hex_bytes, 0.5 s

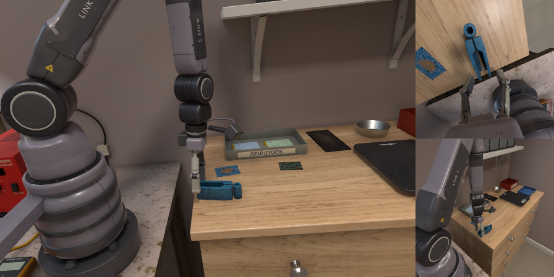R -51 308 494, -6 99 -9, -18 -10 -98, 46. Camera 349, -4 39 92, 99 10 0

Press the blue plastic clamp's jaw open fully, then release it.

7BE7ED8B77E979E80E80B
